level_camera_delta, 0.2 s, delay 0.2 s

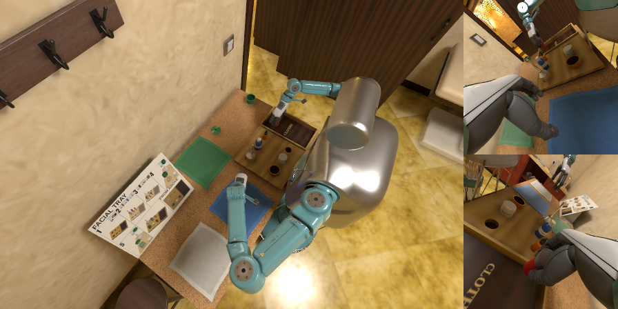R 276 1121 806, 0 100 0, -70 0 -71, 27, tips 15 24 124, 21 66 125, 3 66 125. L 58 1060 378, 0 100 0, -15 0 -99, 70, tips 15 -4 125, 21 -89 126, 4 -90 125. Base. Camera 1223, 1 89 46, 100 -1 0

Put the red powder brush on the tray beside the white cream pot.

R535501431500489500485t501513497i500492498m500496498 L500500500500500500500t500500500i500500500m500500500
